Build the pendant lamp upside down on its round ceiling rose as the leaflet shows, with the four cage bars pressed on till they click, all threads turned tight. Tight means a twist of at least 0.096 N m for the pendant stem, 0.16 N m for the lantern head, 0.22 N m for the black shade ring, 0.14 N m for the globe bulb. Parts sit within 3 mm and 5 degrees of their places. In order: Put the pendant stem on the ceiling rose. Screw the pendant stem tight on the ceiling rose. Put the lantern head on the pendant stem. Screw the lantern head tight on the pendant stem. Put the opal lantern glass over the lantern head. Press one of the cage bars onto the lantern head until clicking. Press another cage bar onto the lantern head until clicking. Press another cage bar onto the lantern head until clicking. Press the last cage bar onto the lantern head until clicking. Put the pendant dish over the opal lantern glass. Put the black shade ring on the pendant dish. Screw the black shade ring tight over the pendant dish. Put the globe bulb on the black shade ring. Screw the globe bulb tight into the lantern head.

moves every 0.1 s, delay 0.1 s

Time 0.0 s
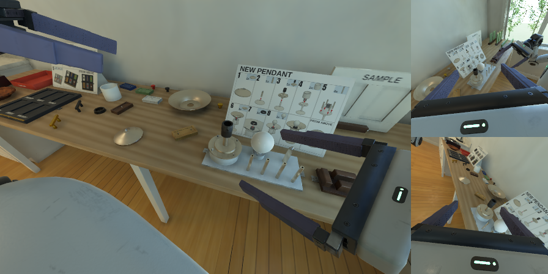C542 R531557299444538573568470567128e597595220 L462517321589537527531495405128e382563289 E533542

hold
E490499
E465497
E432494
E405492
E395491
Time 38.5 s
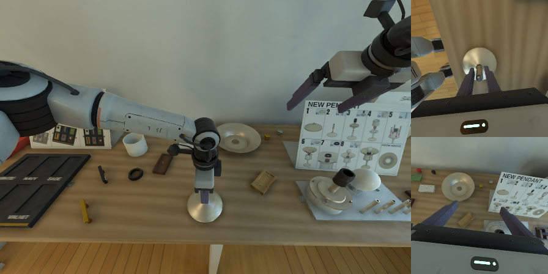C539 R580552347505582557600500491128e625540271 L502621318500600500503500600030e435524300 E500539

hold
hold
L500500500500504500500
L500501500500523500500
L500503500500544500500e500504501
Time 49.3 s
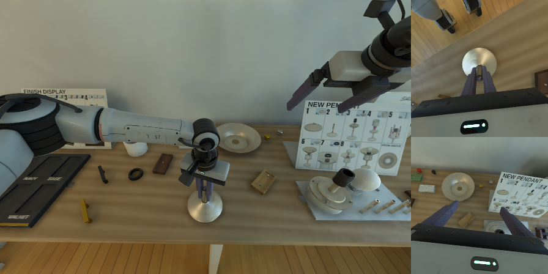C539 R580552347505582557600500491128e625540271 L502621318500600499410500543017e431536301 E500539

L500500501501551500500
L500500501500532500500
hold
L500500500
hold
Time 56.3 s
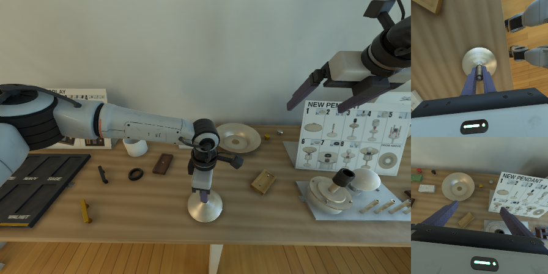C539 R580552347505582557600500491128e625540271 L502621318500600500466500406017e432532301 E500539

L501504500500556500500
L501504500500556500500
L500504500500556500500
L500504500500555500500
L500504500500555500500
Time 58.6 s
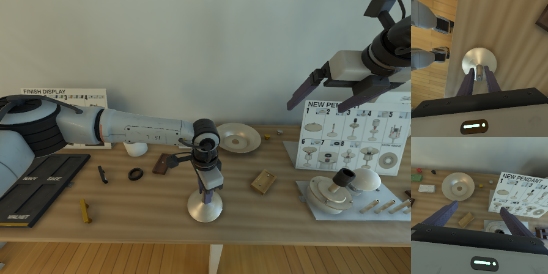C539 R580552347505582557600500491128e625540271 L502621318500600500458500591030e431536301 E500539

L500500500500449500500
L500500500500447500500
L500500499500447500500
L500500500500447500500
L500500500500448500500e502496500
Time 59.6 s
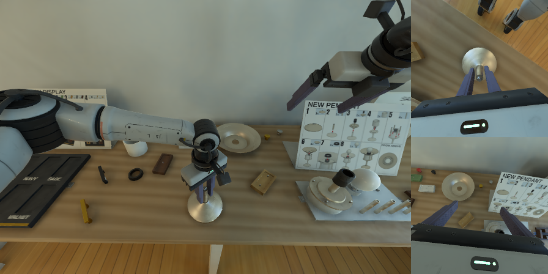C539 R580552347505582557600500491128e625540271 L502622318500600500428499430030e432534301 E500539

L500500500501470500500
L500500500501489500500
hold
hold
hold
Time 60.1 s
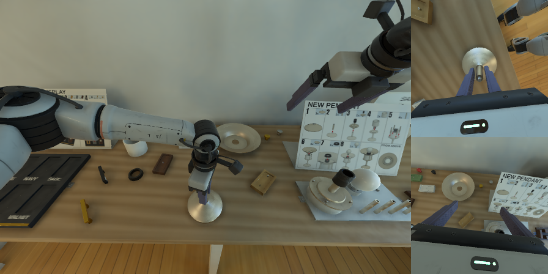C539 R580552347505582557600500491128e625540271 L502622318500600500468500405030e432533301 E500539

L501500500499501499470
hold
L500500500500500500500
hold
hold
hold
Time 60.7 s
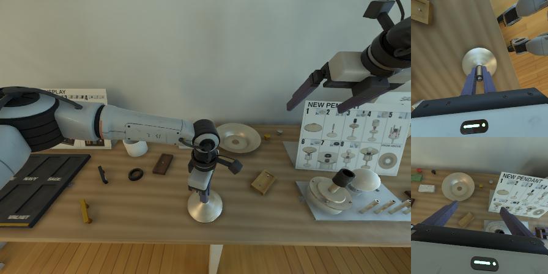C539 R580552347505582557600500491128e625540271 L502622318500600500468500405017e432533301 E500539

L500501500500503500500
L500503500500521500500
L500505500500540500500
L500506500500548500500
L500506501500550500500
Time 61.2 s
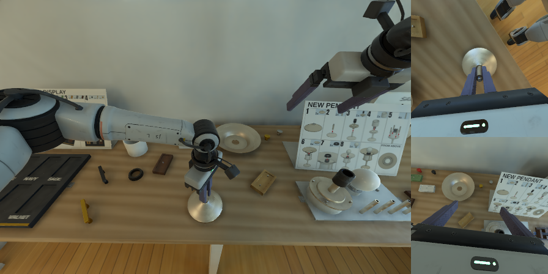C539 R580552347505582557600500491128e625540271 L502622318500600500441500419017e432534301 E500539

L500506501500550500500
L500506501500550500500
L500506501500550500500e500502500
L500506501500550500500e500502500
L500506501500550500500e499504500
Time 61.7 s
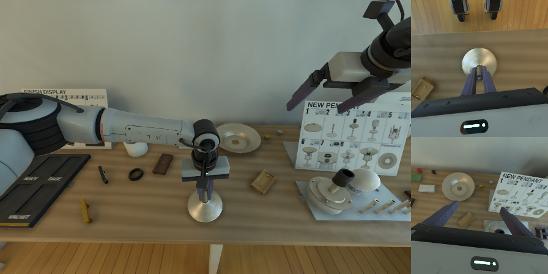C539 R580552347505582557600500491128e625540272 L502622318500600500400500500017e431535302 E500539

L500506501500547500500e499504500
L501506501500530500500
hold
hold
hold
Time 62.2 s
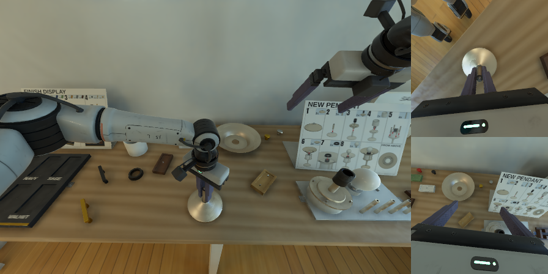C539 R580552347505582557600500491128e625540272 L502622318500600500419500559017e432535302 E500539

R516516490492504503460 L501503501
R532530478483509507460e513501482 L501501501500501500520
R539535474480511508460e515502477 L501500500
R538533473481512507500e512502480 L500497500500497500500
R537533472480512505463e511498482 L500481500500480500500
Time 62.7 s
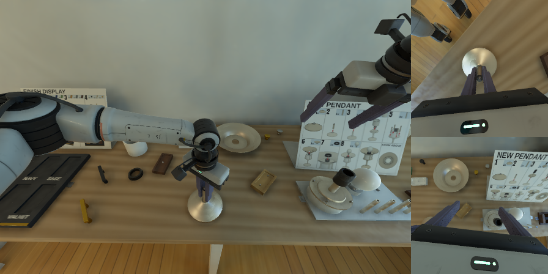C539 R593564338503593536597506477097e631541263 L502621318500600500419500559036e431535301 E500539

R537533473480512504500 L500464501500462500500
R536532474480512503500 L499457501500453500500
R531532476482511503500e504501493 L495458501500451500500
R521533484489507501500e505500489 L483462506503450499500
R510531493496503500500 L471467511507450499500
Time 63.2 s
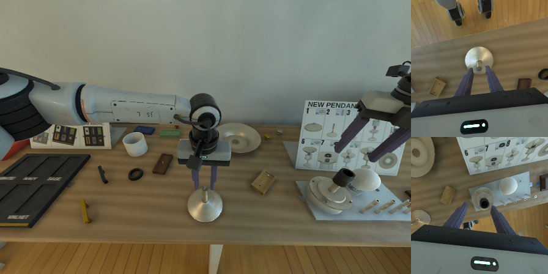C539 R610580325500600503590502457070e633542257 L501604318500600500400500496037e429525299 E500539

R503519497 L461471514509449498500e467474483
R500506500 L456473517509449496500e464477480
L455473517510449494500e462481477
L455473517510449492500e464485476
L455473517510449490500e465488474
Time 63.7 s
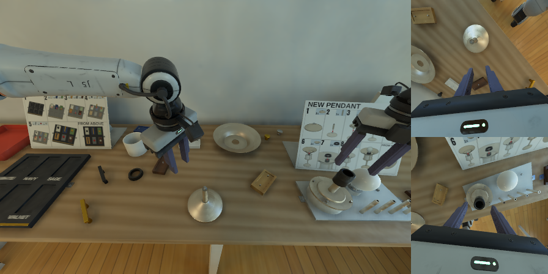C539 R613589323500600500589500454070e635543255 L481587326499599517446514417037e411512290 E500539

L455472517510450489500e467491473
L455473517511450487500e469494472
L455473517511451485500
L455472517511452483500
L455472517511452482500
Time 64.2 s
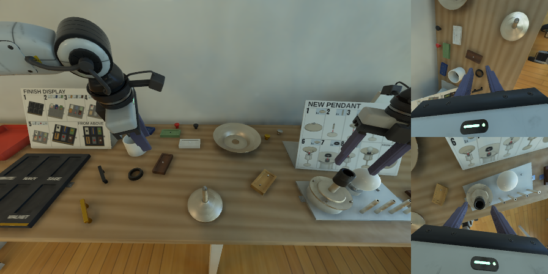C539 R613589324500600500589500454070e634543255 L456572335498594535540533415037e392508274 E500539

L455472517512453480500
L455472517512454478500e477507473
L455472517512455476500e480507474
L458474516512459476500e483509477
L474484510508475485500
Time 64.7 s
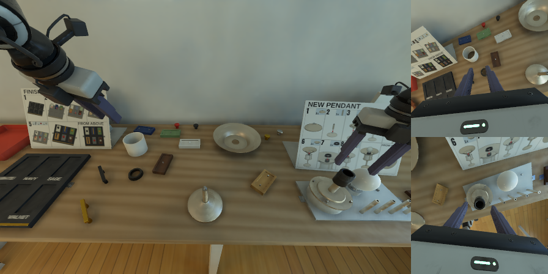C539 R613589324500600500589500454070e635543255 L431557345496585552598513487037e379512260 E500539

L492494503
hold
L501500500500500501500
hold
R500502500
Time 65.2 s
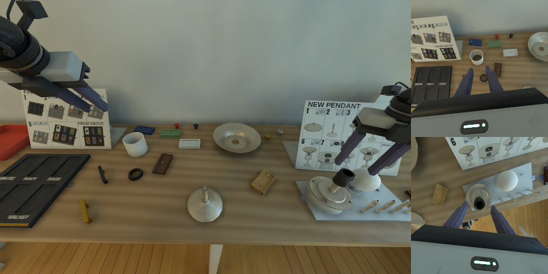C539 R613589324500600500589500454070e634543255 L424552347495582557600500510037e376514256 E500539

R500515500
R500528499
R500533499
R500532500
R500526500
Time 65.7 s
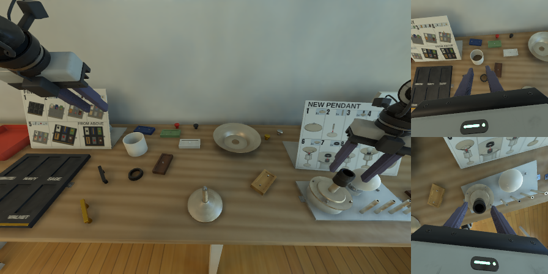C539 R613599323500600500589500454070e635545253 L424552347494582557600500510037e377514256 E500539

R500519500
R500510500
hold
hold
R500500500500500500460
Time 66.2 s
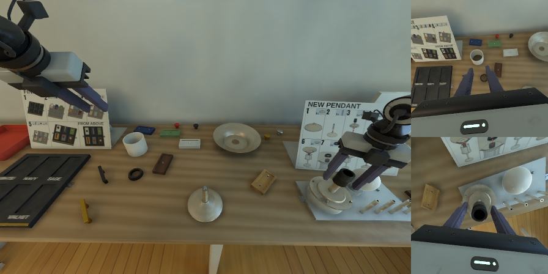C539 R613607323500600500589500454070e635547252 L424552347494582557600500510037e377514256 E500539

R500500500500500500460
R500500500500500500460
hold
R500500500500500500460
R500500500500500500490
R500500500500500500490
R500500500500500500490
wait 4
R500488500
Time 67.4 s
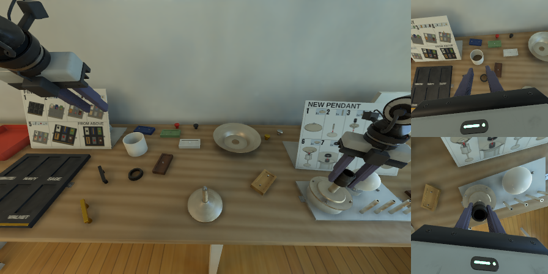C539 R613607323500600500589500454040e635547252 L424552347494582557600500510037e377514256 E500539

R500476500
R500471501
R499470500500499500500
R495466501500496500500
R487464502500490500500
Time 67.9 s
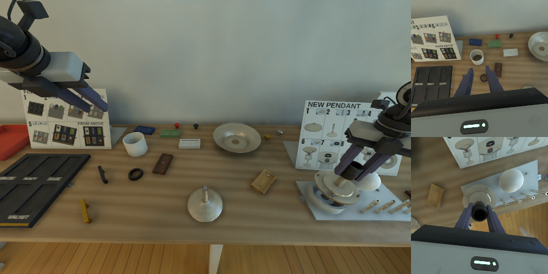C539 R613595323500600500590500456040e635544254 L424552347494582557600500510037e376514256 E500539

R470471504500475500500
R454481506500460500500e489493524
R447486507500453500500e487487525 Le500500500
R445486507500452500500e484480525
R445486506500453501500e482478526
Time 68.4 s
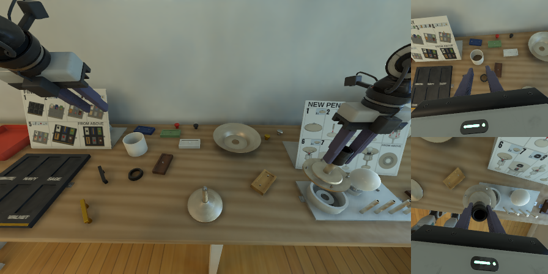C539 R592582326501600500598500518040e628538267 L424552347494582557600500510037e377514256 E500539

R446486507500453501500e480478525
R446486507500453501500e476476526
R446486507501453500500e472479527
R446486507501453500500e469480526
R446486507500453501500e466481525
